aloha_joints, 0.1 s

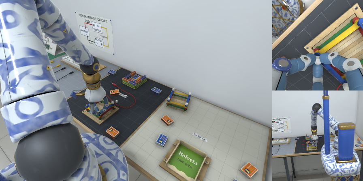R joints -69 40 -31 121 42 30 -14, 344 262 62, 0 0 -100, 94 34 0, 7, tips 0 -12 146, 11 6 146, -9 6 146. Torso joints 586. Base. Camera 25 -224 614, 62 50 -61, 63 -78 0
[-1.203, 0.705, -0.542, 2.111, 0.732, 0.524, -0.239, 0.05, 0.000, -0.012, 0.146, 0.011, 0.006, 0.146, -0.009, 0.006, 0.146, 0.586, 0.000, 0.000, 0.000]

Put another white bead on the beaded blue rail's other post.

[-1.189, 0.718, -0.529, 2.107, 0.742, 0.513, -0.250, 0.00, 0.001, -0.002, 0.141, -0.003, -0.003, 0.138, 0.003, -0.001, 0.139, 0.586, 0.000, 0.000, 0.000]
